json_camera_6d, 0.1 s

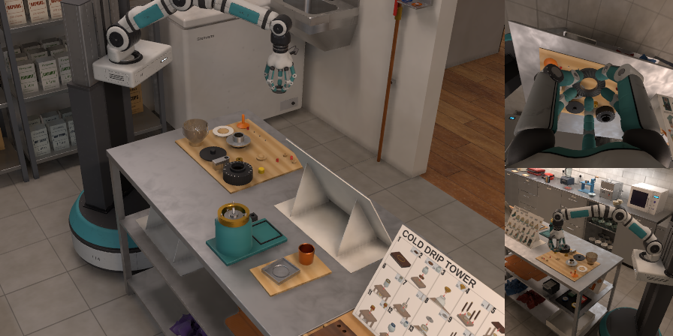R 108 -330 2607, -1 84 54, -10 54 -84, 42, tips 0 -28 146, 29 -10 146, 18 24 147, -17 24 146, -28 -9 147. Base. Camera 2146, 1 -84 -54
{"arm": {"position": [0.108, -0.330, 2.607], "rotation": [0.995, 0.058, -0.079, -0.098, 0.538, -0.837], "gripper": 0.042, "thumb": [0.000, -0.028, 0.146], "index": [0.029, -0.010, 0.146], "middle": [0.018, 0.024, 0.147], "ring": [-0.017, 0.024, 0.146], "little": [-0.028, -0.009, 0.147]}, "base": [0.000, 0.000, 0.000]}

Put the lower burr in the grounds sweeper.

{"arm": {"position": [0.109, -0.331, 2.608], "rotation": [0.995, 0.058, -0.079, -0.098, 0.538, -0.837], "gripper": 0.027, "thumb": [0.000, -0.016, 0.141], "index": [0.011, -0.003, 0.138], "middle": [0.006, 0.009, 0.138], "ring": [-0.006, 0.009, 0.138], "little": [-0.009, -0.003, 0.138]}, "base": [-0.002, -0.004, 0.000]}
